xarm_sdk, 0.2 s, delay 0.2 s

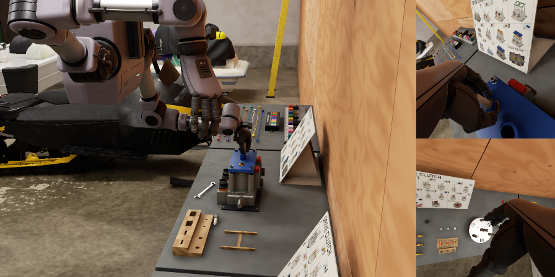R 377 -456 1452, -40 23 -89, 71 -54 -46, 96, tips 15 -12 123, 26 105 124, 5 106 125, -16 106 122, -40 102 103. L 399 520 997, 1 -1 -100, -30 -95 1, 27, tips 15 -26 124, 22 -68 125, 5 -67 125, -11 -40 66, -27 -38 59. Base. Camera 575 -1444 1753, -16 93 -33, 99 16 -2
right.set_servo_cartesian([376.6, -456.2, 1451.8, -152.8, 2.9, 54.3])
right.set_gripper_position(850)
right.move_thumb(15.1, -12.1, 123.1)
right.move_index(25.9, 105.4, 124.4)
right.move_middle(5.0, 106.3, 125.3)
right.move_ring(-16.1, 106.2, 121.7)
right.move_little(-39.7, 102.0, 103.2)
left.set_servo_cartesian([399.0, 519.6, 997.4, 179.4, -0.6, -17.4])
left.set_gripper_position(236)
left.move_thumb(15.1, -25.9, 124.0)
left.move_index(22.3, -67.6, 125.3)
left.move_middle(5.0, -67.4, 125.1)
left.move_ring(-11.3, -40.4, 66.2)
left.move_little(-27.1, -37.7, 59.3)
base.move(0.0, 0.0, 0.0)

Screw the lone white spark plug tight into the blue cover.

right.set_servo_cartesian([376.6, -456.0, 1451.6, -152.7, 2.8, 54.3])
right.move_thumb(15.0, -12.0, 123.1)
left.set_servo_cartesian([399.3, 520.0, 998.3, 179.9, -0.2, 35.8])
left.set_gripper_position(203)
left.move_thumb(15.1, -28.4, 124.0)
left.move_index(22.3, -64.1, 125.3)
left.move_middle(5.0, -64.0, 125.1)
left.move_ring(-11.4, -40.4, 65.5)
left.move_little(-27.1, -37.7, 59.0)
base.move(-0.2, -0.1, 0.0)
